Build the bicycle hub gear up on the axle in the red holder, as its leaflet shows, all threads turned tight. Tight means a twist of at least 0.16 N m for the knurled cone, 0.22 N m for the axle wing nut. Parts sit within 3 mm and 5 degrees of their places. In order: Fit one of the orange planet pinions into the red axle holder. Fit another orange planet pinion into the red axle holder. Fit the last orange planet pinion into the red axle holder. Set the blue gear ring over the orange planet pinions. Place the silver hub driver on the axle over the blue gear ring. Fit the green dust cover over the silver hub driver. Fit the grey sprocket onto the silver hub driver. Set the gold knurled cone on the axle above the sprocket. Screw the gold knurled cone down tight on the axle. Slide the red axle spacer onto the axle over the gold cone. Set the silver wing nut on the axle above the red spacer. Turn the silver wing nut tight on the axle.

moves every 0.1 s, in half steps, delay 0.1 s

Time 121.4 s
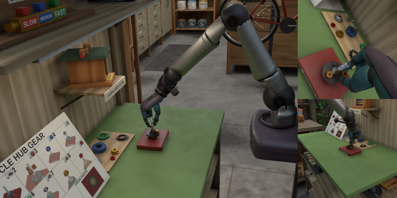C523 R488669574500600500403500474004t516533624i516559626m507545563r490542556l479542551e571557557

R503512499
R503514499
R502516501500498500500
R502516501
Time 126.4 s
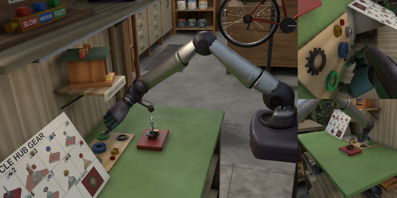C523 R441674578433574512479497402025t515519624i515575626m506544574r490540566l479539560e547585579

R419504418505502509500
R434508433504502506500
R450512448502502505500e467538459
R470512467e477528471
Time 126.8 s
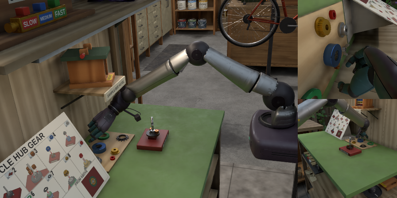C523 R425675563430570514479499402025t515519624i515575626m506544574r490540566l479539560e539593571

R487506484
hold
hold
hold
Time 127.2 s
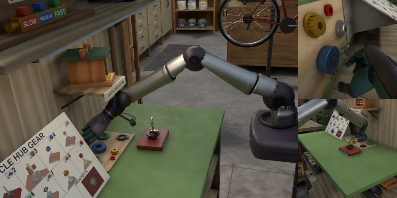C523 R420677558429568515479500402025t515519624i515575626m506544574r490540566l479539560e537596568

R503514499t500504500i500495500
R503530499
R504536500i500495500
R504532501t500503500i500494500
R504520501t500503500
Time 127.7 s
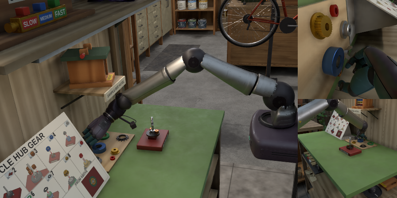C523 R420681557429569515479500402019t516523624i515570626m506544574r490540566l479539560e536598568

Rt499503500i500494500
R502504501t499503500i500494500
Rt499503500i500494500
Rt500504500i500494500
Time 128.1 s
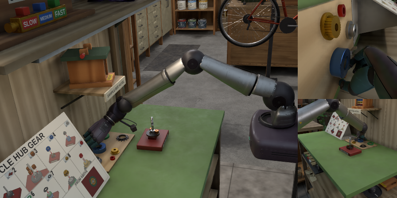C523 R420684557429568515479500402013t515526624i515563626m506544574r490540566l479539560e535600569

Rt500504500i501493499
Rt500504500i501493499
Rt500504500i501493499
Rt501503499i501496499
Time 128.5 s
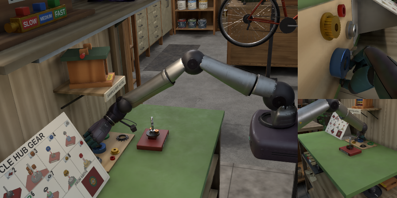C523 R420684557429568515479500402006t515529624i516558626m506544574r490540566l479539560e535600569

Rt501507498i501492497m500500497r500500497l500500498
Rt501508497i502491496
Rt500508498i501491497m500500497r500500497l501500497
Rt500505499i501494498m500500497r500500497
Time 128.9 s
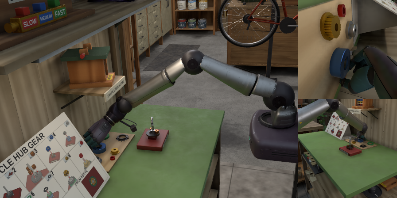C523 R420684557429568515479500402005t515530624i516557625m507544572r490540564l479539558e535600569

Ri501495499m500500497r500500497l500500498
R504490501502502501500m500500497r500501498l500501498
R504474501502504501500t501505499
R502462501500512500500
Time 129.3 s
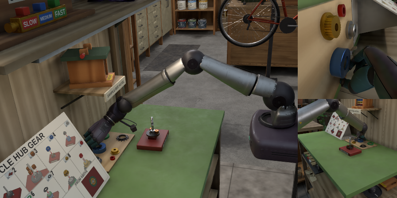C523 R420684557429568516478500402005t515530624i516557626m507544568r490540561l479539555e535600569

R503460497500524500500
R506466496500536500500
R511472494500544500500
R513476494500548500500
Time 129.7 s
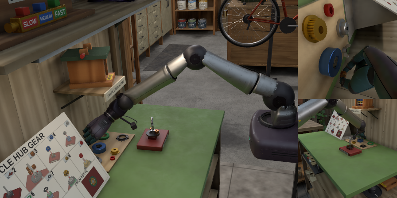C523 R420678558431568524468500405005t515530624i516557626m507544568r490541560l479540555e538594567

R517480496500550500500
R520484497500550500500
R527484498500550500500e517500554
R533480498500550500500e513500542
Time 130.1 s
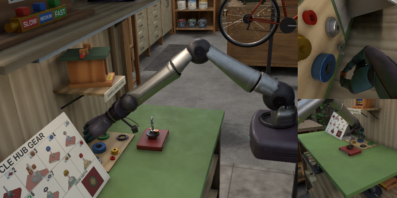C523 R422675557440568542443500418005t515530624i516557626m507544568r490541560l479540555e541588567

R536476495502550501500e510490508
R545476495502550501500e508480486
R554476494502550501500
R565476494502550501500
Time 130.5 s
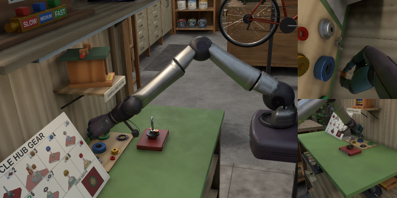C523 R428672557455569557422500438005t515530624i516557626m507544568r490541560l479540555e543587572

R574476493500550500500t502507499i501493498r499501499
R579476491500550500500t502508498m500500499l500501499
R583476492500550500500t501509498i501492497m500501498r500501498l500501498
R582478494500550500500i501491497m500500497r500501498
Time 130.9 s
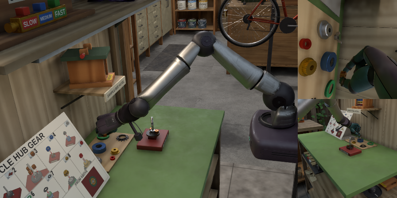C523 R440668556472568568407500462005t516530624i516557626m507544567r490541560l479540554e546581566

R581482498501550498500m500500497r500501497l500501498
R575484502501550498500m500500497
R568486504501548498500m500501498r500501498
R562486506501548498500
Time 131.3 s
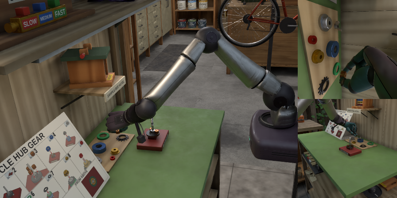C523 R454665556492568572401500490005t516530624i516556626m507544564r490542557l478542552e548576561

R560488507501548498500
R558490511501550498500
R556490512501548498500
R555492514501548498500
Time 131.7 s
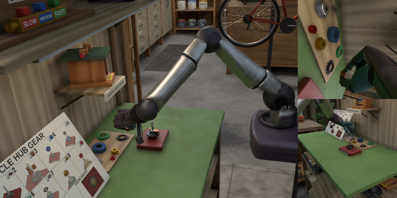C523 R465663557512568572401500517006t516530624i516556626m507545563r490543556l478542552e548575557

R552492516500548500500
R547496517500544500500
R540498518500540500500
R534502516500536500500t500508498i501492498l500500499
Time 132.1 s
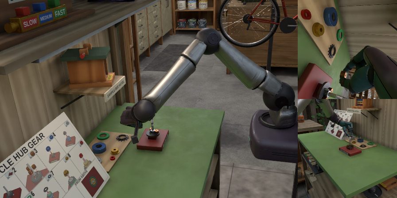C523 R474662559531568566410500543006t516530624i516556626m507545563r490543556l478542552e547576555

R533504515500534500500t500505499i501495499m500499501r500500501l500499500
R530510516500528500500m500499503r500499502l501499502
R530524523m500499504r500499503
R528532526l501499502
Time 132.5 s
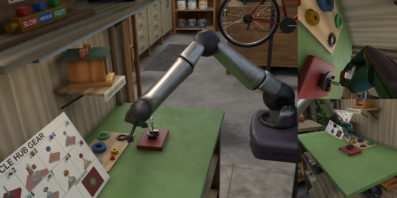C523 R480663561543568559420500560006t515530624i516557626m507544564r490543557l478541552e545578554

R524536525
R519528518
hold
Rt501505499m500500501r500499501l500500501
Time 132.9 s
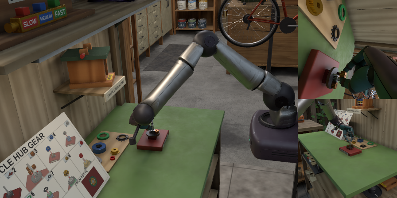C523 R484668565546568557422500562005t515530624i516557626m507544567r490542559l479540554e545579556

hold
hold
R506502502
R509506506
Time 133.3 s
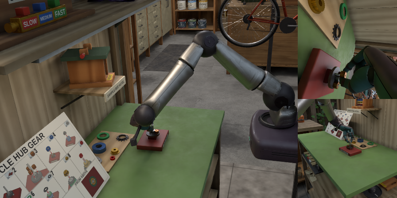C523 R484669565546568557422500562006t515530625i516557626m507544568r490541560l478540555e545579556

R509508506
R505508504
R502508501
R502508501
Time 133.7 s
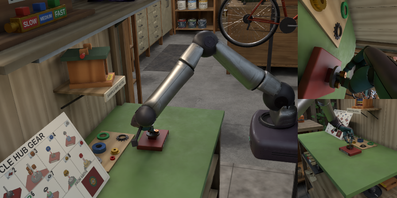C523 R485671565546568557422500562006t515530625i516557626m507544568r490541560l478540555e545579557

hold
hold
hold
hold
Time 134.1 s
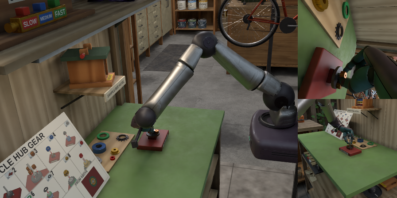C523 R485672565546568557422500562005t515530625i516557626m507544568r490541560l478540555e544580557

R502504501
R502508501
R502512501
R502512501
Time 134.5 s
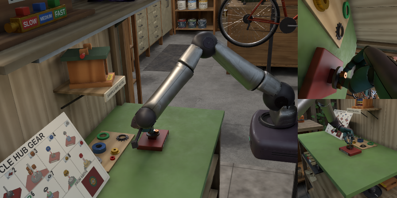C523 R485672565546568557422500562005t515530625i516557626m507544568r490541560l478540555e544580557

hold
hold
hold
Rt501504499i500496499
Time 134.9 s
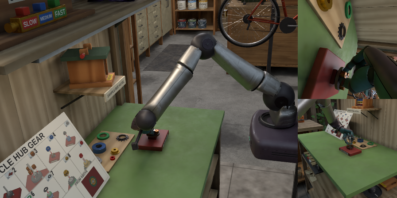C523 R485674566546568557422500562005t515530624i516557626m507544568r490541560l478540555e543581557

Rt500501500i500499500
Rt500499500i500501500
Rt500497500i500503500
Rt500495500i500505500
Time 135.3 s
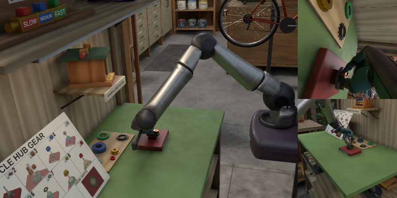C523 R485674565545568557422500562007t515529625i516558627m507544568r490541560l478540555e543581557

Rt500489500i499515499m500500502r500500502l500500502
Rt500494500l501499503
Rt500499500i499508499m499501503r500500502
Ri500501500m500500502r500500502l500499502
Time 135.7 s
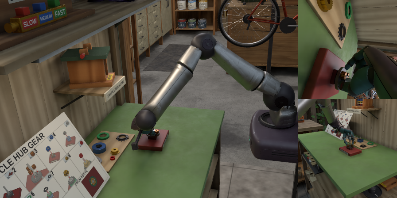C523 R485674565545568557422500562021t515521625i515570626m507544569r490541562l478540556e543581557

Ri500498500m500500502r500500502l500500502
Rm500500502r500500502
Rm500500502r500500502
hold
R502486501m500500502r500499501
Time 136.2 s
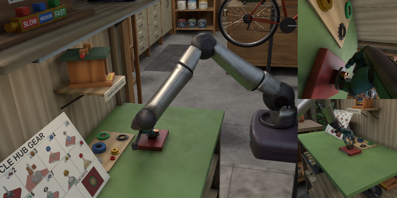C523 R485674565546568557422500562020t515523625i515571626m506544573r490541565l479539559e543581557

R499470497
R492454488
R484444481
R479442477
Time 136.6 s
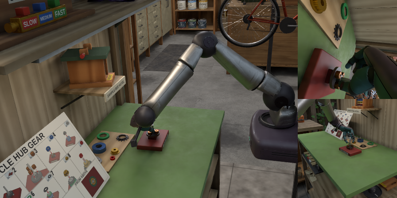C523 R484669564545568557422500562020t515523625i515571626m506544574r490540566l479539559e544579556

R480442479
R486460486
hold
R501492498
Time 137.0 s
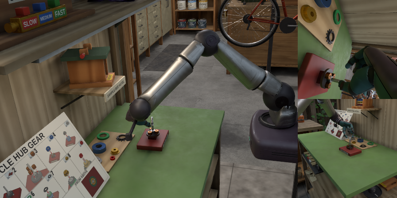C523 R480661561545568557422500562020t515523625i515571626m506544574r490540566l479539559e546578554

hold
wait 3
Rt500497500i500505501m499500504
Rt500486502i500516502m499502520
Rt500474501i503526501m498523542
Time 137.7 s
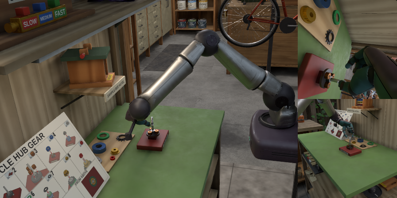C523 R480661561546568557422500562020t515523625i515571626m506544574r490540566l479539559e546577554

Rt500470498i507527498m498555544
Rt500479496i508518496m500557527
Rm502536507
Rm502516500
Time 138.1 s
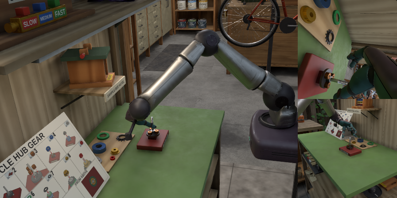C523 R480661561546568557422500562089t515492624i521601626m504591625r490540566l479539559e546577554

hold
hold
hold
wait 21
R501488503496504505500t500510502i501491500m500488500
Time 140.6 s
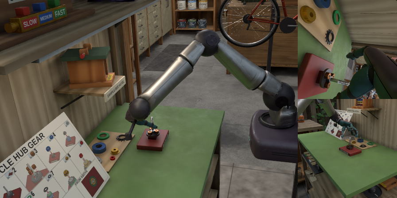C523 R480661561546568557422500562096t515488623i523602626m506607625r490540566l479539559e546577554

R501476503490508509500
R503460503485512516500t500509501m500489500
R503448503480514522500t500505500i500499499
R504440500476516527500t500502500i500502500m501500500
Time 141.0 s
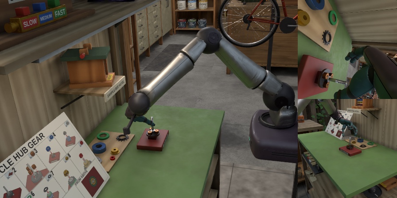C523 R480657561544574551425499566080t515498625i524592626m506594625r490540566l479539559e548576555

R504436495472518532500t500504501i500498500m500497500r500500499
R503438486471518534500t501500500i499500500m500500499r499500500
R500444478471518536500t500504500i500498500m500498500
R492458467472518536500t500508500i500497500m500497500r500500497l500500498
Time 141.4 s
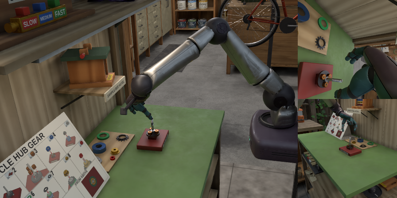C523 R480648559534588535432497573076t515501625i524592626m506592625r490540565l479539559e555568559

R482476458474518537500t500499500i500501500m500501501r500500501l500500501
R467500448478522539500t500497500m500502500l500500501
R451520439481524537500m500502500r500500502
R434544433486528535500
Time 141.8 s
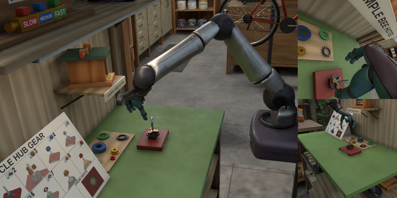C523 R475645551516597519442494581076t515502625i524593626m506593625r490540566l478539560e560565560

R423560430489530532500
R413574433492532531500
R410578436494530530500
R406582445494528530500
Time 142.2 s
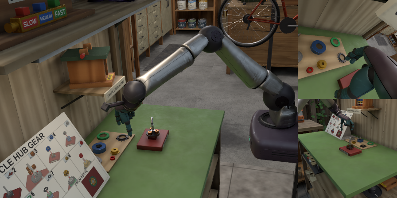C523 R461655539501599511458490590077t515501625i524593626m506593625r490540566l478539560e549574553

R404584455494526530500
R401584479491518533500
R402578508488508536500
R417556551481492536500
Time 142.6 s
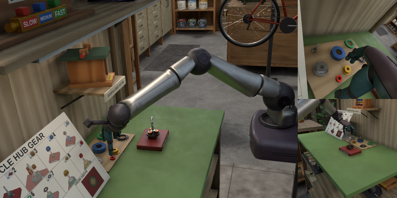C523 R444669532485599508473488596077t515501625i524593626m506593625r490540566l478539560e536591543

R438532585478480534500
R464510606476472527500
R481498607477468521500
R495498593479470515500
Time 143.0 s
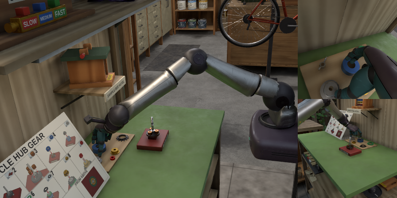C523 R433675544468595494465494594077t515501625i524593626m506593625r490540566l478539560e535594552

R501502574483476510500
R505504547489484506500
R503500525
hold
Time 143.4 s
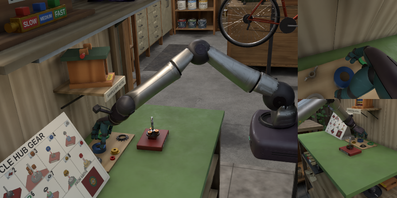C523 R432676555464592481454500589077t515501625i524593626m506593625r490540566l478539560e540589567

hold
hold
R504516501t500503500i500496500m500495500
R504530501
R504538501i500496500m500495500
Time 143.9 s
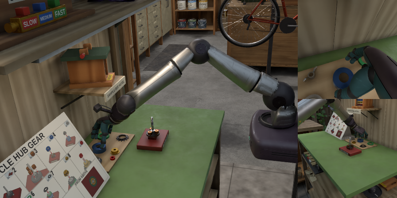C523 R432676555464591481453500588075t515502625i524592626m506592625r490540566l478539560e540589568

R502532501t500503500i500496500m500495500
R502522501i500496500m500495500
R502512501t500503500i500496500m500495500
Rt500503500i500496500m500495500
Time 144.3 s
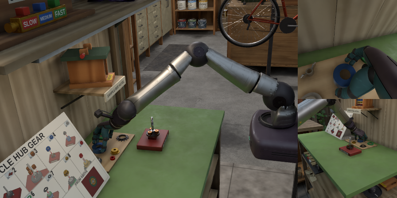C523 R432682555464591481453500588065t515505625i523586626m506585625r490540566l478539560e539592567

R504502501i500496500m500495500
Rt500503500i500496500m500495500
Rt500503500i500495500m500495500
Rt500503500i500495500m500495500
Rt500498500i500495500m499495500
Ri500500499m499494500
Ri500501500
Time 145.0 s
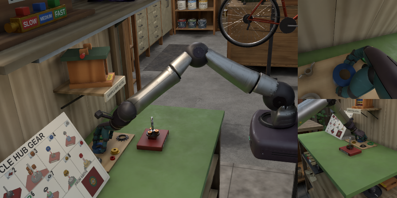C523 R432682556464591481453499588057t515507625i524578626m507580626r490540566l478539560e539592567

Ri500501500m499494500
R503502497
Rm500494500
Rm500493499
R503492499500500500500
R500474500502500501500t500502500i500498500m499497499
R493458506507502505500t500510499i500495499m499495498r500501498l501500498
R486450518517506511500t501518499i499492499m500493498r500500497
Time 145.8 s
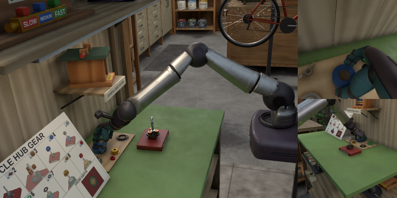C523 R432682556464592482453499588057t515506625i524579626m507576626r490540566l478539560e539592567

R486456529526510515500t501518499i499493499m500492498r500500497l501500497
R493466538534512518500t501517498i499491499m500490498r500500497
R523474539532508517500t500512498i500490499m500490499r500500497l501500497
R571484533521502513500t500509498i500490499m500490499r500500497
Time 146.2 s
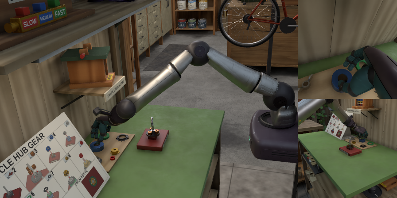C523 R429674560457590495457485589029t516524624i523570624m506567623r490540563l479539557e539589563

R613484524509496506500t499498501i501499501m500499502r500500504l500500504
R635480518496494500500t499497502i501501502m500499502
R637468514489494496500t499498502i501500502m500499502
R629450511486494492500t499502501i500497501m500496501l500500501
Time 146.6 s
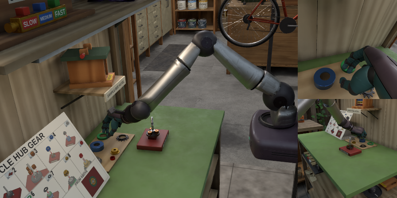C523 R440672564452588503459475587017t516530623i523563624m506561624r490540563l479539557e547578562

R620428512485494490500t500505500i500494500m500495500
R611410514487496490500t500505500i500493499m500495500
R605404518487498490500t500505500i500493500m500495500
R603406522487498490500t500504500i500494500m500495500
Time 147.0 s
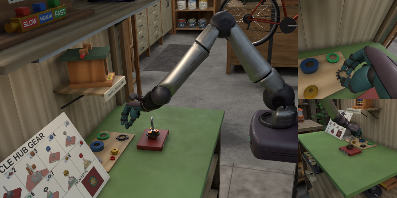C523 R464661566456590494455484588010t515532624i524558626m506556625r490540566l479539560e565562565

R601428521485498490500t500504500i500494500
R600458519483498489500t500504500
R586492515485498490500t500504500
R565518511488498493500t500505500
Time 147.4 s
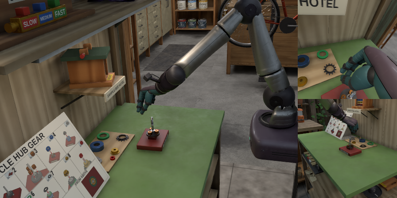C523 R481649570461591486454493588000t515537624i524551626m506551625r490540566l479539560e586551562

R540526508t500505500
R522520505497500497500t500504499i499498499m500498499
Rt501510496i498495498m499495497r500501498l500500498
Rr500500497l501500497
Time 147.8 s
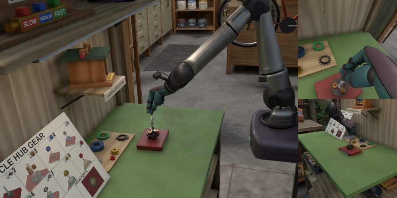C523 R489652571464591481453499588000t515541625i524551626m506551625r490540566l479539560e591549562

R503498499t500503499i500498499m500498499r500500497
Ri500498499r500500497l501500497
R498498499t500502499m500499500
R483496495501502503500t500493501i501509502m501509502r500500499l500500499
